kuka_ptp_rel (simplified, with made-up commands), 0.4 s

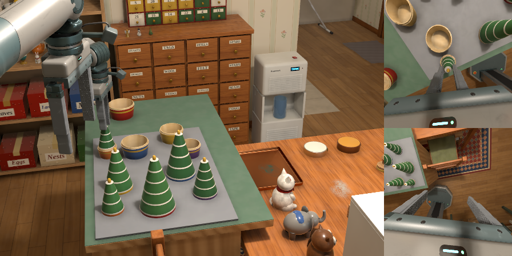R joints 118 31 -88 106 -62 99 -102, 511 -111 479, 0 0 -100, 0 -100 0, 128. L joints 91 102 -107 126 80 -77 25, 325 561 137, 0 0 -100, 0 -100 0, 29. Torso joints 834. Base. Camera 874 -953 947, -14 87 -47, 99 14 -3

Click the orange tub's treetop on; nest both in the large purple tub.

R: PTP_REL {A1 -0.01, A2 0.03, A3 0.00, A4 -0.03, A5 0.00, A6 0.02, A7 -0.05}
L: PTP_REL {A1 4.00, A2 -1.61, A3 3.09, A4 4.07, A5 3.26, A6 -6.63, A7 4.97}
